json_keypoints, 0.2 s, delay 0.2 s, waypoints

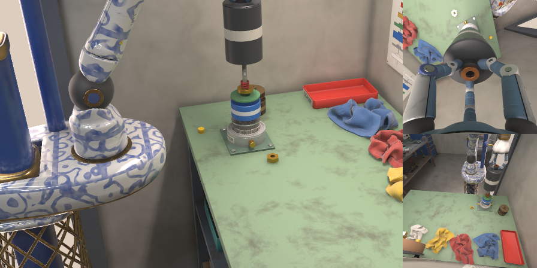R 499 186 461, 1 0 -100, -58 81 0, 32, tips 0 -23 145, 21 12 146, -21 12 146. Base. Camera 115 -1350 926, 14 86 -49, 98 -19 -7
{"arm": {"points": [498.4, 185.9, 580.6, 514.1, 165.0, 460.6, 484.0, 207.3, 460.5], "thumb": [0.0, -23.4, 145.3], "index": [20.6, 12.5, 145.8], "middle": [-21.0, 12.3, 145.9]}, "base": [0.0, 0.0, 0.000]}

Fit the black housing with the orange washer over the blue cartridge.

{"arm": {"points": [498.9, 184.7, 530.7, 510.5, 169.9, 410.7, 488.7, 200.4, 410.7], "thumb": [0.0, 3.7, 129.6], "index": [-12.4, -7.5, 120.9], "middle": [13.1, -7.5, 119.9]}, "base": [0.3, 0.6, 0.000]}
